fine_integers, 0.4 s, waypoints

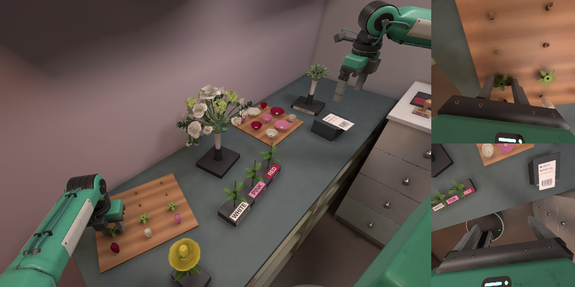R 450 -362 336, 0 0 -100, 0 -100 0, 110. L 667 409 30, 1 -1 -100, -45 -89 0, 40. Base. Camera 177 345 687, 62 -43 -65, -59 -80 -3
44981,-36240,33574,-31407,0,35,11000,66670,40871,2959,30518,-7238,146,4021,0,0,0

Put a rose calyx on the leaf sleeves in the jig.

44981,-36231,33575,-31408,0,20,11000,66209,40001,6141,30522,-7230,163,3606,6,-8,-4
